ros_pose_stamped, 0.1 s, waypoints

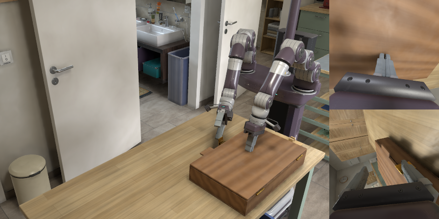R 634 74 144, 82 39 -42, -38 -18 -91, 94. L 596 222 105, 25 0 -97, 97 0 25, 4. Base. Camera 1702 842 953, -61 -64 -47, -73 69 0
right_pose: {position: {x: 0.6344, y: 0.0735, z: 0.1437}, orientation: {x: -0.711, y: 0.450, z: -0.288, w: 0.456}}
right_gripper: {position: 0.0935}
left_pose: {position: {x: 0.5956, y: 0.2223, z: 0.1046}, orientation: {x: 0.702, y: 0.701, z: 0.089, w: 0.089}}
left_gripper: {position: 0.0045}
base: {forward: 0.0000, left: 0.0000, turn_left: 0.000}

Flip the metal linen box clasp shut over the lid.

right_pose: {position: {x: 0.6346, y: 0.0809, z: 0.1453}, orientation: {x: -0.712, y: 0.453, z: -0.288, w: 0.453}}
right_gripper: {position: 0.0940}
left_pose: {position: {x: 0.5964, y: 0.2217, z: 0.1005}, orientation: {x: 0.701, y: 0.701, z: 0.090, w: 0.090}}
left_gripper: {position: 0.0071}
base: {forward: 0.0001, left: -0.0002, turn_left: 0.000}
